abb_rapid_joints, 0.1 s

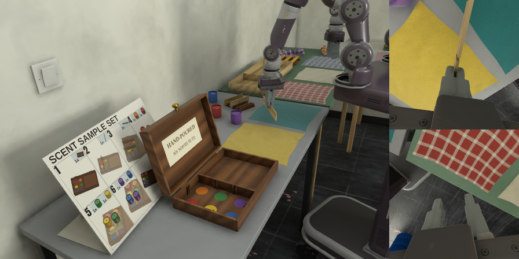R joints 0 4 20 118 0 37 -61, 362 -192 214, 0 0 -100, 87 -50 0, 33. L joints 32 12 33 115 1 20 -67, 314 341 120, 1 0 -100, -57 -82 -1, 3. Torso joints 719. Base. Camera -493 1342 650, 72 -53 -45, -62 -78 -6
T_ROB_R: MoveAbsJ [0.3,3.9,20.0,118.4,0.2,37.4,-60.7], vmax, fine, tool0;
T_ROB_R: g_MoveTo 33.0;
T_ROB_L: MoveAbsJ [31.6,11.6,33.3,114.9,0.7,19.7,-67.2], vmax, fine, tool0;
T_ROB_L: g_MoveTo 2.9;
Set_torso [719.1];
Set_base [0.0,0.0,0.0];

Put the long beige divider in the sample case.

T_ROB_R: MoveAbsJ [0.3,3.8,20.0,118.5,0.1,37.4,-60.7], vmax, fine, tool0;
T_ROB_L: MoveAbsJ [31.6,11.5,33.3,115.0,0.8,19.7,-67.3], vmax, fine, tool0;
T_ROB_L: g_MoveTo 0.0;
Set_base [-6.0,44.6,2.4];
